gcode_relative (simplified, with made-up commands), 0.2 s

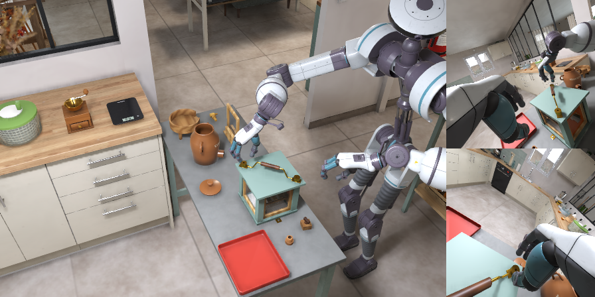R 734 -71 270, 0 0 -100, 100 -2 0, 39, tips 21 28 153, 34 88 155, 9 88 154. L 513 247 357, 30 -31 -90, -86 31 -39, 40, tips 21 -28 153, 34 -88 154, 9 -88 154. Base. Camera 1320 1166 1514, -27 -70 -66, -93 37 -1

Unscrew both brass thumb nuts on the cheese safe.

T1 G91 G1 X0.0 Y0.0 Z0.0 A0.0 B0.0 C0.0 S39.8
T2 G91 G1 X1.2 Y1.7 Z-2.4 A-0.3 B0.7 C0.7 S39.9
